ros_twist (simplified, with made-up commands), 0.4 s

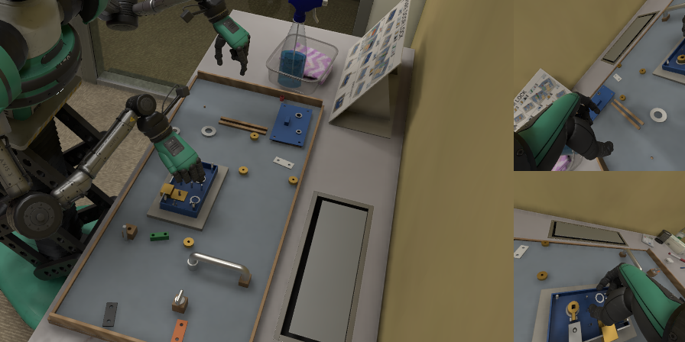R 440 -11 844, 16 24 -96, 85 -53 1, 17, tips 15 25 124, 15 69 126, 7 43 74, -10 40 66, -21 39 59. L 422 335 931, 0 3 -100, -96 27 1, 39, tips 15 -10 124, 15 -84 125, 6 -43 74, -9 -40 66, -21 -39 59. Base. Camera 766 -883 1838, -13 68 -72, 96 27 8

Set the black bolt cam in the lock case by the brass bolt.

right_twist: {linear: {x: 0.012, y: -0.200, z: 0.040}, angular: {x: -0.30, y: 0.08, z: 1.22}}
right_gripper: {position: 0.017}
right_thumb: {thumb_x: 0.000, thumb_y: 0.000, thumb_z: 0.000}
right_index: {index_x: 0.000, index_y: 0.000, index_z: 0.000}
right_middle: {middle_x: 0.000, middle_y: 0.000, middle_z: 0.000}
right_ring: {ring_x: 0.000, ring_y: 0.000, ring_z: 0.000}
right_little: {little_x: 0.000, little_y: 0.000, little_z: 0.000}
left_twist: {linear: {x: -0.091, y: -0.192, z: -0.084}, angular: {x: 0.10, y: -0.08, z: -1.26}}
left_gripper: {position: 0.040}
left_thumb: {thumb_x: 0.000, thumb_y: 0.000, thumb_z: 0.000}
left_index: {index_x: 0.000, index_y: 0.000, index_z: 0.000}
left_middle: {middle_x: 0.000, middle_y: 0.000, middle_z: 0.000}
left_ring: {ring_x: 0.000, ring_y: 0.000, ring_z: 0.000}
left_little: {little_x: 0.000, little_y: 0.000, little_z: 0.000}
cmd_vel: {linear: {x: 0.000, y: 0.000}, angular: {z: 0.000}}
